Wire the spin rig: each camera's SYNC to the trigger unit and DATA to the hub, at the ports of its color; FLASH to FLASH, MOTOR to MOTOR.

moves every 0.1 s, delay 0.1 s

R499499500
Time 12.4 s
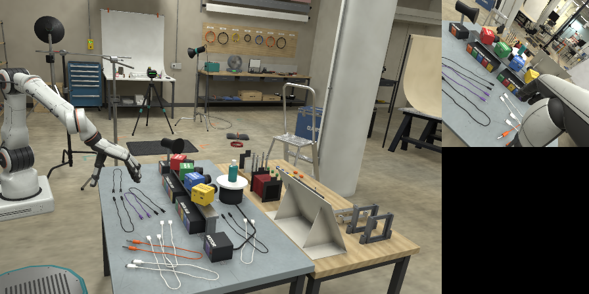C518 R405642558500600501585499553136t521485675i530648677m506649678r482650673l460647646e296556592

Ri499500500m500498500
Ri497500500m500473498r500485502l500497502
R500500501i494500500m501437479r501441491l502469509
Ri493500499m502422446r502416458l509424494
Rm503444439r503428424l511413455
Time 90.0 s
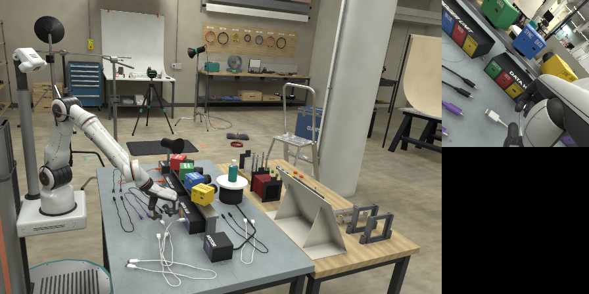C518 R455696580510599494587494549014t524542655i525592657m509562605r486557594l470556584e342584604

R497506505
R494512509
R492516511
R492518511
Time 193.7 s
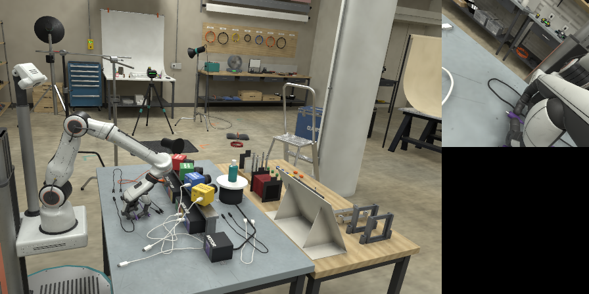C518 R418708596501600500411501455000t524553654i526580656m509562594r486558584l470558576e352601606

R501480498500499500500t504525487i505477486m500501498r499502498l500500499
R503473497501496500500t504524487m500501497r500501497l500500498
R507469494501491499500t504524486i505477485m500501497r500501497l500501498
R513466490501486499500m500501498r500502498l500501498
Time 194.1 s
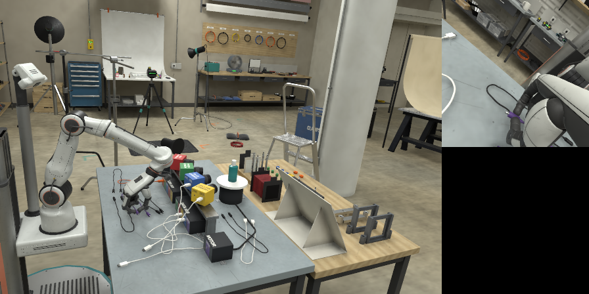C518 R420697594502600501414502449000t524554654i526580656m509563591r486560581l469559574e347599605

R515468488501484499500r500502498
R517471487501482498500m500501499
R517475487501482498500
R516481488501482498500
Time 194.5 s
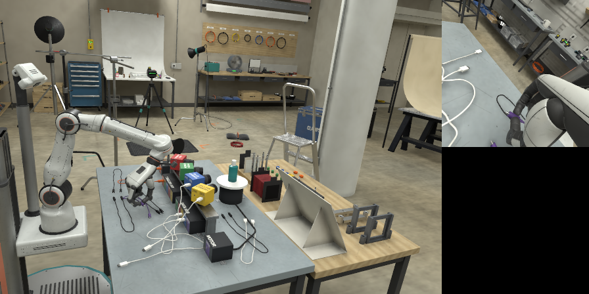C518 R427684589503600504431505428000t524554654i526580656m509564589r486561580l469559573e343598604

R516487488501482498500
R517491487501482498500
R517495486501482498500
R517498487501482498500
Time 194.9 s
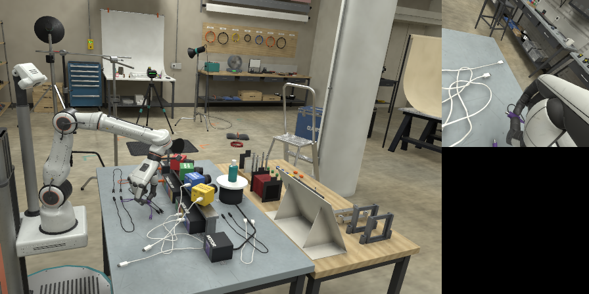C518 R434680583504600508453509412000t524554654i526580656m509564589r486561580l469559573e341598604

R516499488502483498500
R517499487502483498500
R517500487502482499500
R517502487502482499500
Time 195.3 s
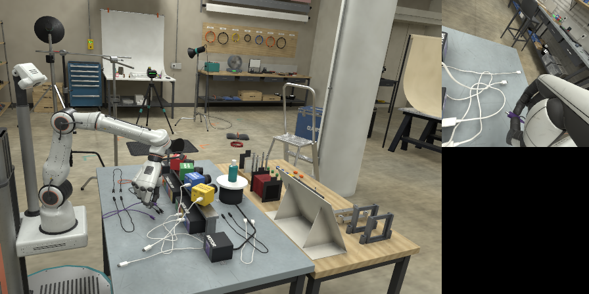C518 R441680577502599512478512403000t524554654i526580656m509564589r486561580l469559572e340598603

R517505487502482498500
R517509488502482498500
R517513488502482499500
R517518487502483499500
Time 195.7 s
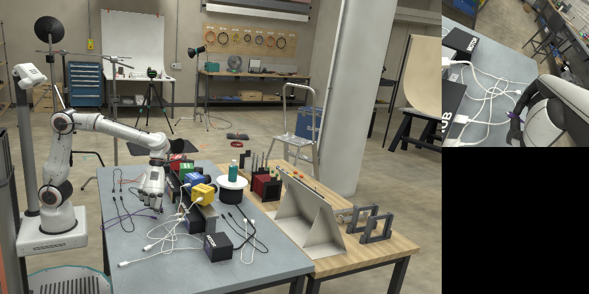C518 R449684572498599515506515401000t524554654i526580656m509564589r486561580l469559572e342598601

R517523488503483499500
R517528488503483499500
R519528491502484499500
R523524498501489499500
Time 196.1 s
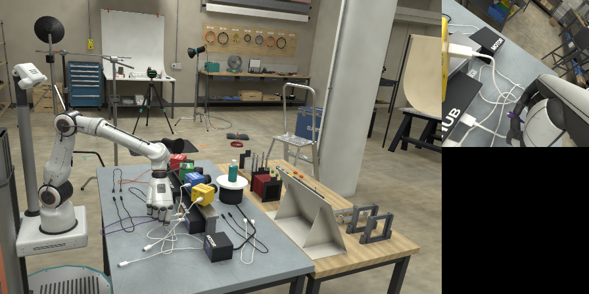C518 R457695566493598518531520407000t524554654i526580656m509564589r486561580l469559572e347599599

R525518504500493498500
R523512508
R515507507
R506503504
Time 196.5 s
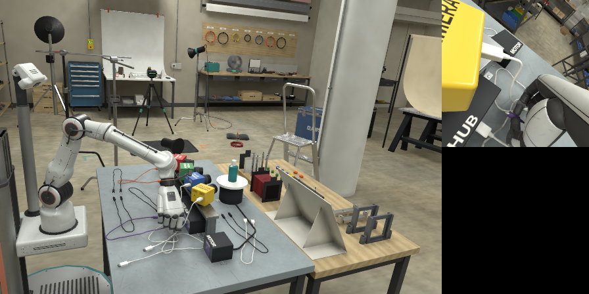C518 R466701568492598518537519409000t524554654i526580656m509564589r486561580l469559572e356602598

hold
hold
hold
hold
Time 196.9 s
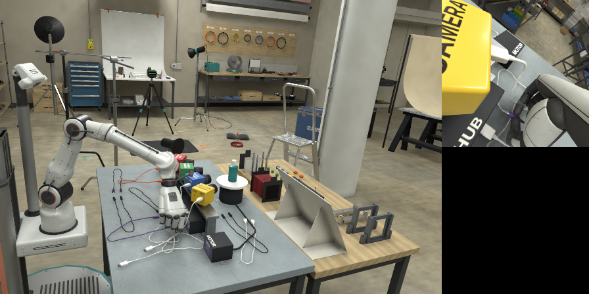C518 R466701568493598518537519409000t524554654i526580656m509564589r486561580l469559572e356602598

hold
R504499502501502499500
R509500504502503497500
R510500505502503497500
R510500506501503497500
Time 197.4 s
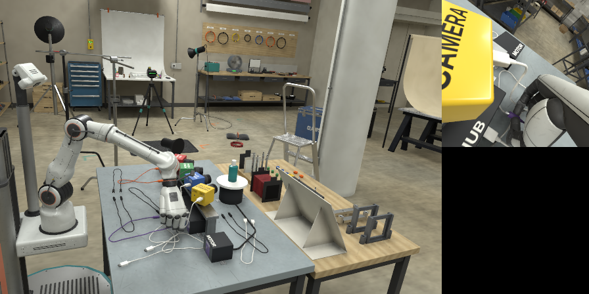C518 R469701570497598520535520408000t524554654i526580656m509564589r486561580l469559572e357603598

R509500505
R508500504
R507499504
R507499504
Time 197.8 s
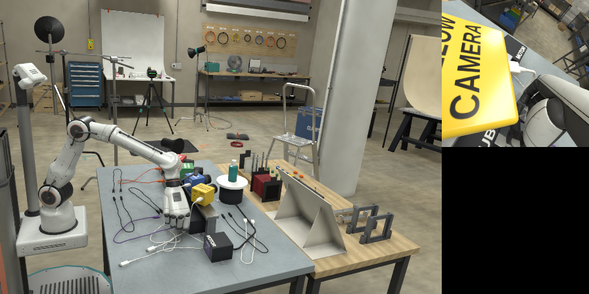C518 R474701571499598520533519408000t524554654i526580656m509564589r486561580l469559572e360604598

R507498505
R508499505500501499500
R509498506
R509498506
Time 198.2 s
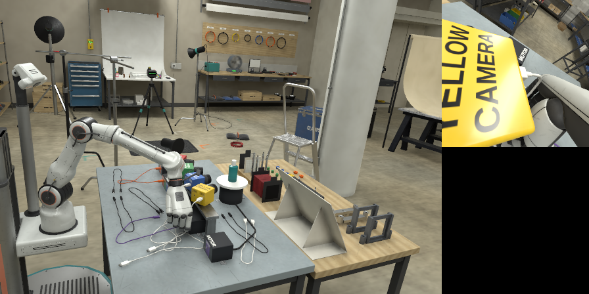C518 R476701572499598520532519407000t522555653i526580656m509564589r486561580l469559572e362605599

R508498506
hold
R506498505500499500500
hold
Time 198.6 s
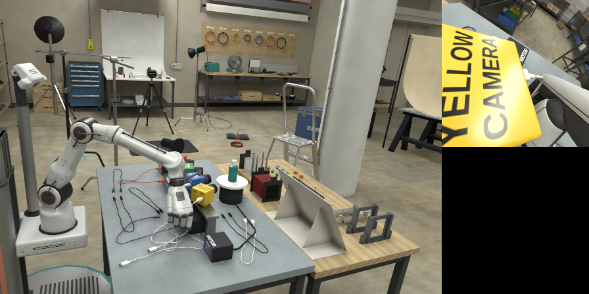C518 R477701573500598520531519407000t520555653i526580656m509564589r486561580l469559572e363605599

hold
R502499501
R498499499
R497499499
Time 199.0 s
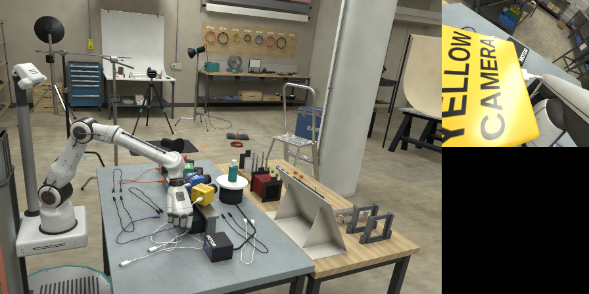C518 R476701573500598521532519407000t521555653i526580656m509564589r486561580l469559572e362605599

hold
hold
Rt506521489i504479487m500499501r499500501
Rt505509495i502490494m500498507r500498506l500500503
Rt503494500i499504499m500499508r500496512l502496507
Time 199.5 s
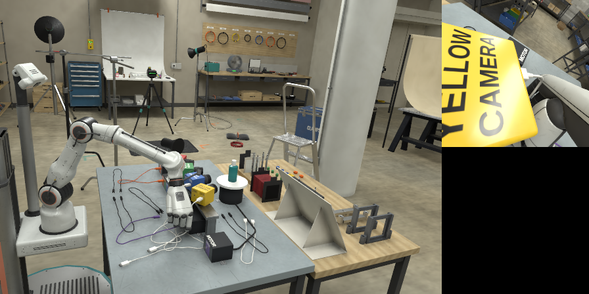C518 R476701573500598520532519407000t522555653i527580656m509563591r486561581l468559573e362605599

R499499500t502489502i498509500m500498512r500498507l502495508
Rt502488502i498511501m499499510l501497508
Ri498510502r500500503
Rt500498500i499504501r500498504
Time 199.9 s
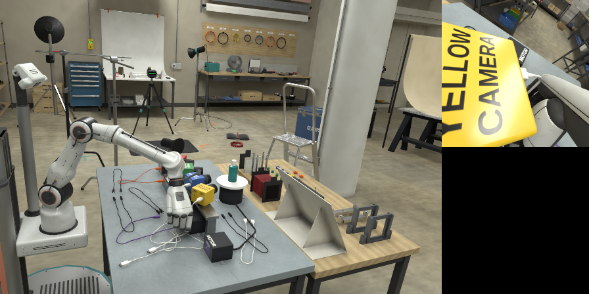C518 R476701573500598520532519407012t525543655i525591656m509561604r486558589l469555583e362605599

Ri500499500r500499504l501500502
Rl501500501
Rt500501500r500500501
R498495499r500500501
R497488497
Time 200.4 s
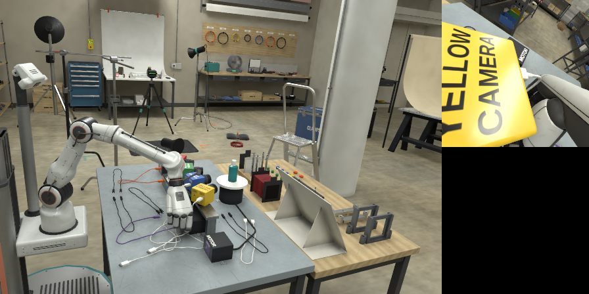C518 R476701572499598520532519407011t524543655i525590657m509561605r486557593l470555585e361605599

R492480494
R484476492
R480477493
R482481494
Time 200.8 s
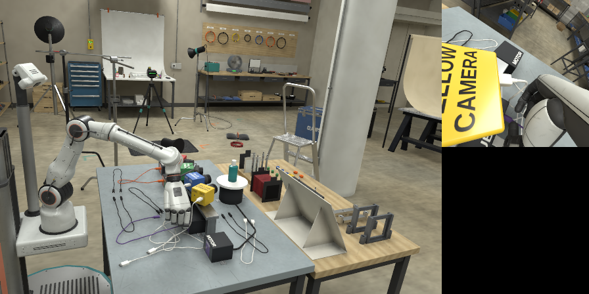C518 R471692570500598520532519407011t524544655i525590657m509561605r486557594l470555585e354602599

R488489496
R494495498
R498499500
hold
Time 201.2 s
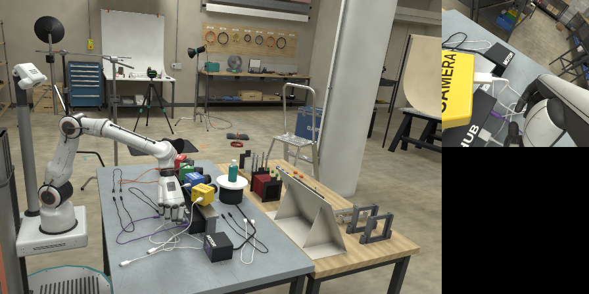C518 R467688569500598520532519407011t524544655i525590657m509561605r486557594l470555585e351601599

hold
R490499507499499500500
R480499515497499500500
R469498523495498499500
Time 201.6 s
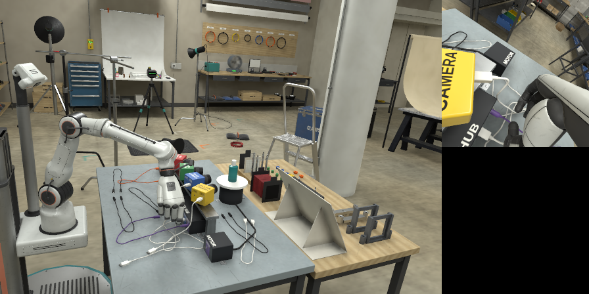C518 R464689571499598519533518407011t524544655i525590657m509561605r486557594l470555585e347599600

R462499528493497499500
R458500531493497500500
R457503531493497500500
R460510529494497500500
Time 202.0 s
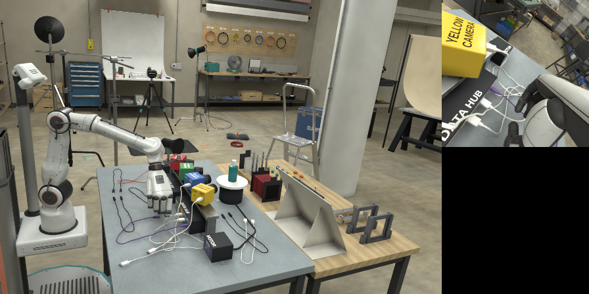C518 R449689583500600509536508407011t524544655i525590657m509561605r486557594l470555585e330596603

R463516527495498500500
R472518521496498501500
R481515514498499501500
R491509507
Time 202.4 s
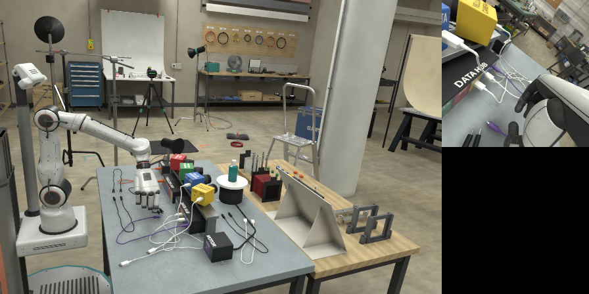C518 R435695594501600501539500408011t524544655i525590657m509561605r486557594l470555585e321596602

R497502501500500501500
hold
hold
R505506504501502501500
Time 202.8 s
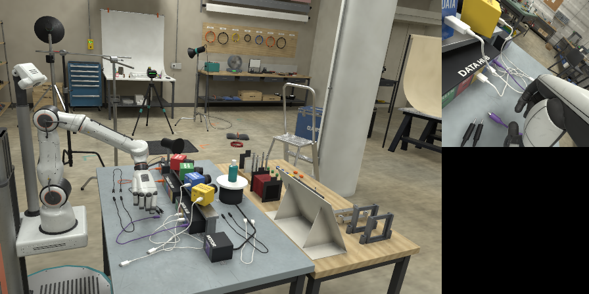C518 R433697595501600500539500408011t524544655i525590657m509561605r486557594l470555585e321596602

R511513507500503500500
R512518508500504500500
R510519507500504500500
R506516504
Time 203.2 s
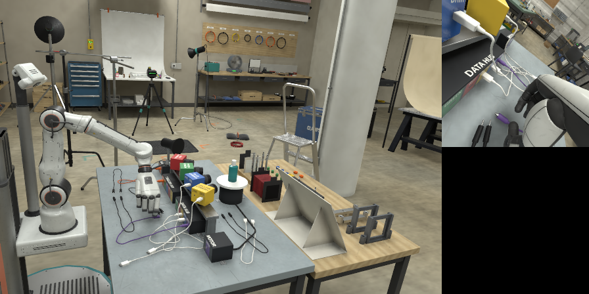C518 R438703597500600501534501406011t524544655i525590657m509561605r486557594l470555585e331596605

R503512502
R500509500
R499508500
R499505500
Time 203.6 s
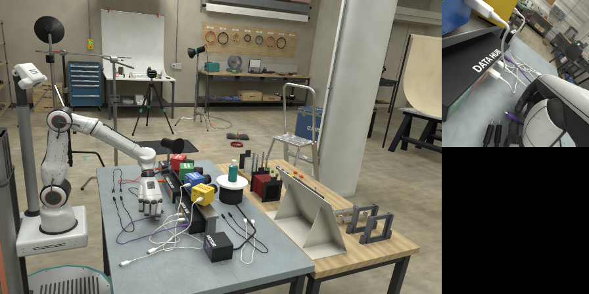C518 R439708598500600500534500406011t524544655i525590657m509561605r486557594l470555585e334597605

hold
hold
Rt500504500i500496501
hold
Rt500504500
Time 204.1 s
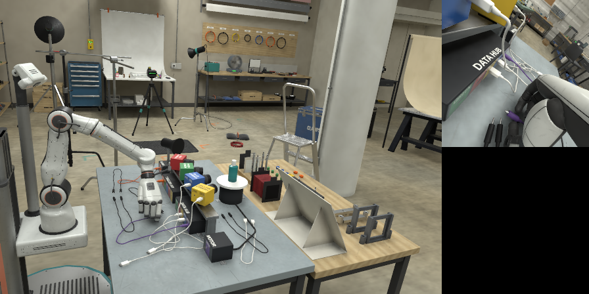C518 R439709598501600500533500406008t524545655i525589656m509561605r486557594l470555585e334597605

Rt500503500i501495501m500501501
hold
Rt500502500i501495501
Rt500503499i500495500
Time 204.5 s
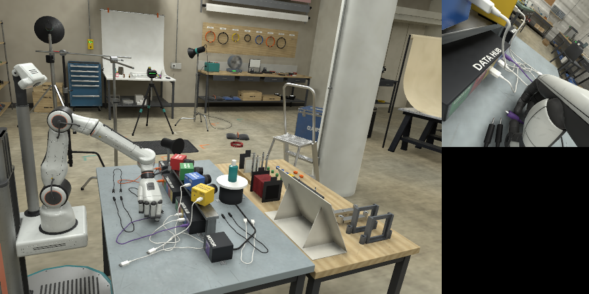C518 R439709598501600500534500406003t525549655i526584656m509562605r486557594l470555585e334597605

Rt500503500
Rt500504500i500495501
Rt500500499i500499500m500500499r500500499
Rt500502498i500498499m500500496r500500496l500501497
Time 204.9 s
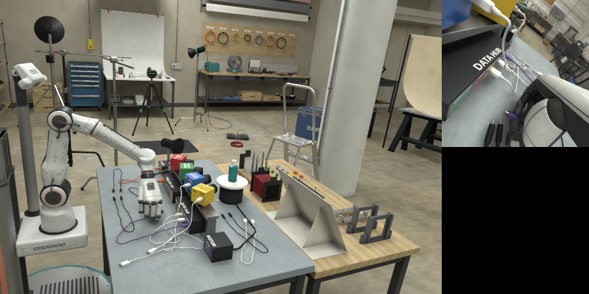C518 R439708598501600500534500406000t524551655i526580657m509562605r486557594l470555585e334597605

R499502500m500500495l501500496
Rt500504499i500496499m500500495r500500496l501501496
Rm500500495r500500496l501501496
Rt501504499m500500496r500500496
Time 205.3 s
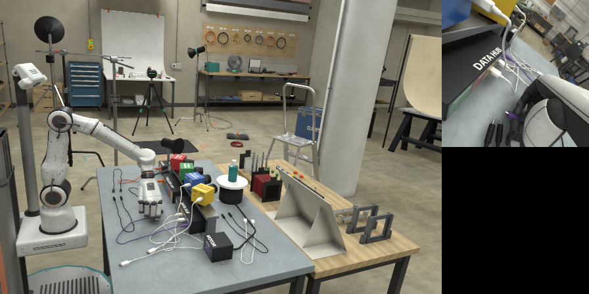C518 R439709598501600500534500406000t524551654i526580656m509562600r486557589l470556580e334597605

Rm500500496r500501496l500501497
Rm500500496r500501496l500501497
R499497500t501510495i501492496m500501497
R499489500t502518491i503484491r499502498
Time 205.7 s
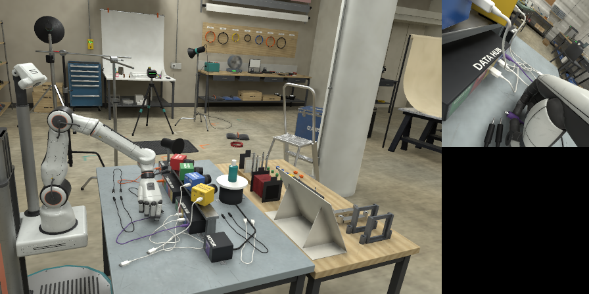C518 R439709598500600500534500406000t524551655i526579656m509562594r486558584l470557576e334597605

R502479497t504525486i505477486m500501498r499502498l500501499
R505472491m500501497l500501498
R511468482t504524487i505477486r500501497l500501498
R517466473i505477485m500500498r500502497l500501498
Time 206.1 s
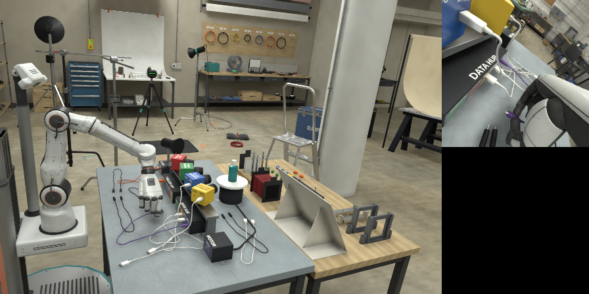C518 R440699596500600501534500406000t524553653i526578656m509564591r486559582l469559574e331596604

R522467464m500500498
R525471460500499500500
R527478458
R528485456
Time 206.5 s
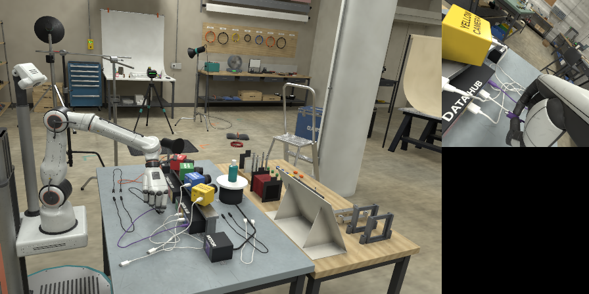C518 R450686580500600502535502406000t524553654i526578656m509564589r486561580l469560573e335597603

R529491454
R530496453499499499500
R530500453
R530504453
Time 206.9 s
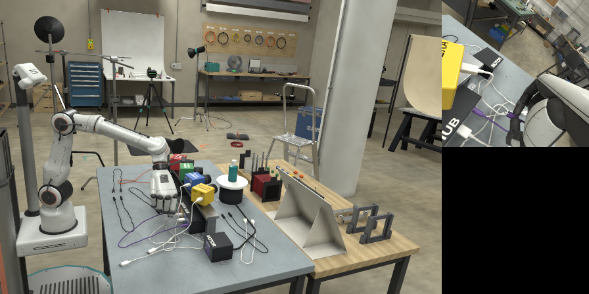C518 R462682559499600502536502407000t524553654i526578656m509564589r486561580l469560573e347599599

R529509455499499498500
R528514455
R527520457
R525526460
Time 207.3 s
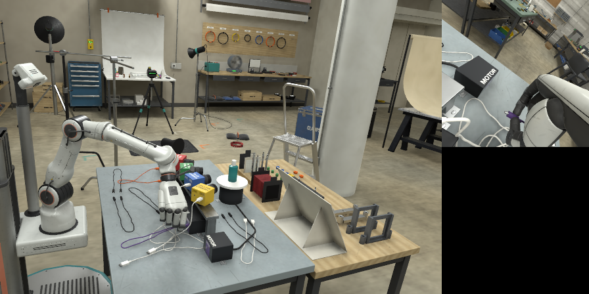C518 R474687539499600502537502407000t524553654i526579656m509564589r486561580l469560573e361605592

R526529468
R528526482499499499500
R527519495
R524512504
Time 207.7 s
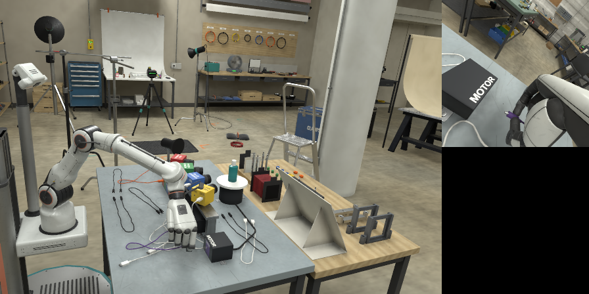C518 R485698526499600502538502407000t524553654i526579656m509564589r486561580l469560573e374614586

R516506508
R507502506
hold
hold
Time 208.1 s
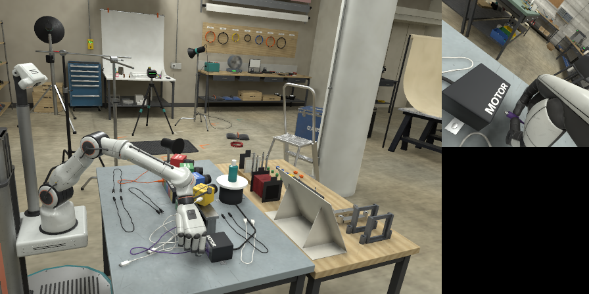C518 R491701528499600501537501407000t524553654i526578656m509564589r486561580l469560573e377617586

hold
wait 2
R498498501
hold
hold
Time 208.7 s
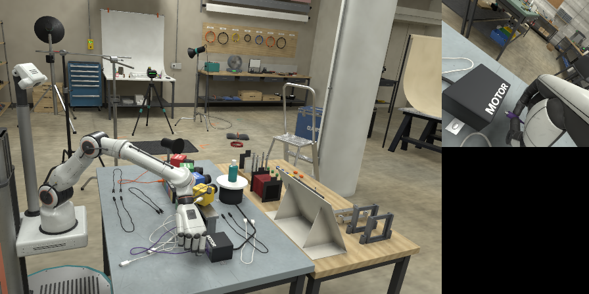C518 R491701528500600501537501407000t524553654i526578656m509564589r486561580l469560573e377616586

hold
R503500502500502499500
R507500503500504498500
R509500504500503498500
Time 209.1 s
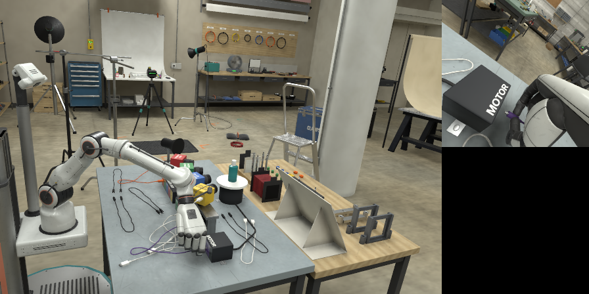C518 R493701529501600501535501406000t524553654i526578656m509564589r486561580l469560573e378617586

R509499505500502498500
R509499505
R508499505
R507498505
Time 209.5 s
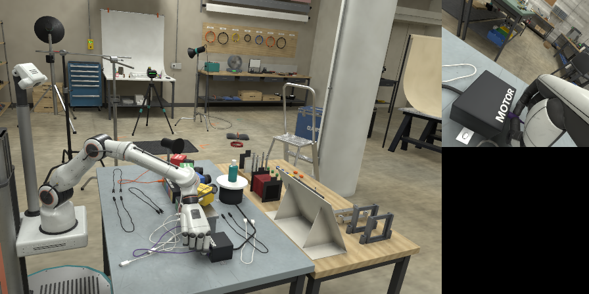C518 R497701530503600501533500405000t524553653i526579656m509564589r486561580l469560573e381620586

R508498507
R510498508500500500500
R510498509t506523488i505476484l501500499
R507498507
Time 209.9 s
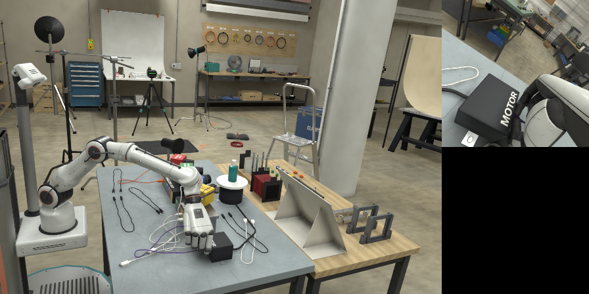C518 R499701531503600501532500405000t521554653i526579656m509564589r486561580l469560573e384622586

Rt507524487i505476485
hold
R506498506500499500500
hold
R505499506
R501499503
R497499500
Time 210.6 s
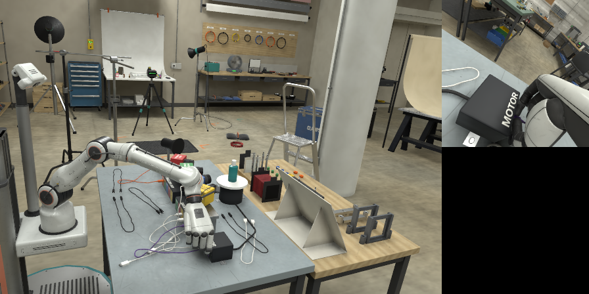C518 R500701531503600502532500405000t520554654i526579657m509564589r486561579l469560572e383622586

R497499500
hold
hold
Rt503512494i502487493
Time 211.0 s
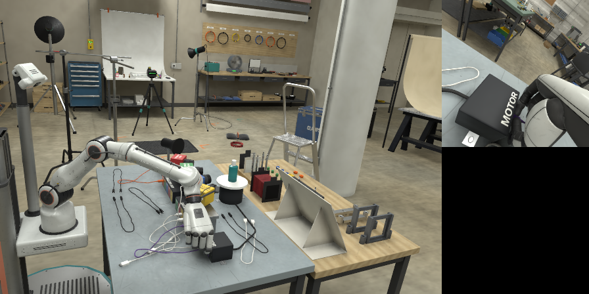C518 R499701531503600502532500405000t521554654i526579657m509564589r486561579l469560572e383621586

Rt499500500i500499500
R498499501t500499500i500501500
Rt500499500i500502500
Rt500499499i500502499
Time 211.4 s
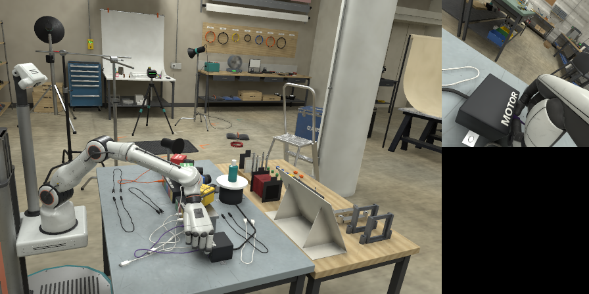C518 R499701531503600501533501405000t521552654i526582657m509564589r486561579l469560572e383621586

Rt500498499i500502499
Rt501491501i499509499m500499506r500497504l501498504
Rt503491501m500499508r500496505l500498504
Rt503494501i499506501m500499508r500499507l501497508
Rt502499500m500500509r500499504l500499505
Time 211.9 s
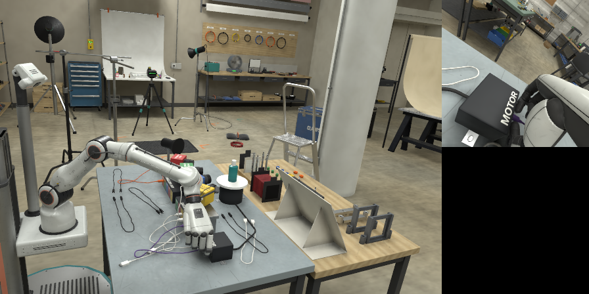C518 R499701531503600501533500405012t523543655i525590656m509562597r486558585l469557577e383621586

Ri500499500m500500508r500500503
Rm500500506r500500503l500500502
Rr500500503l501500502
Rm500500502r500500503l501500502
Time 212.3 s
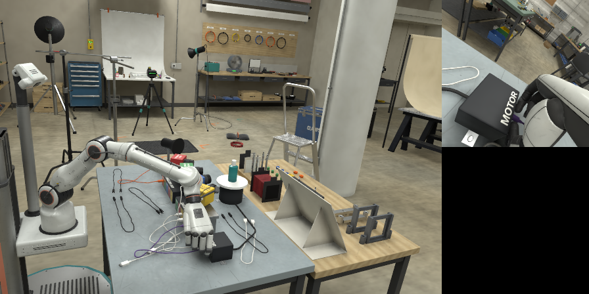C518 R499701531503600501533500405011t524544655i525590656m509562604r486558589l469556581e383621586

R498494500r500500503l501500502
R496487499r500500503l500500502
R491479496r500500503
R484476493r500499502l501499501
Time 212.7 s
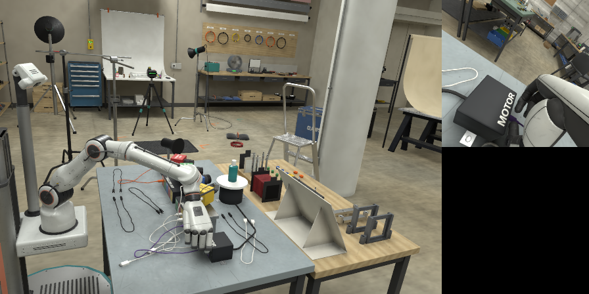C518 R497696530503600501533500405011t524544655i525589656m509562606r486558593l469556584e381619586

R480477492l501499501
R482481493
R488488496
hold
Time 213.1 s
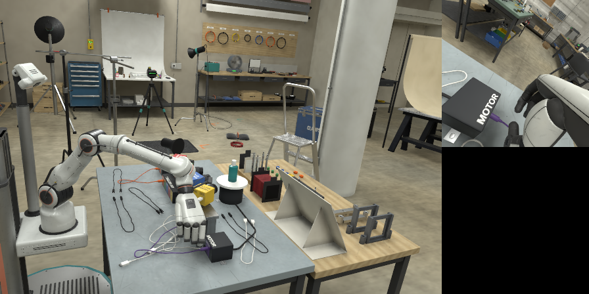C518 R490688528503600501533500406011t524544655i525589656m509562606r486557594l470555584e374614587

R498499500
hold
hold
R489499505500503500500
R477499510501506499500
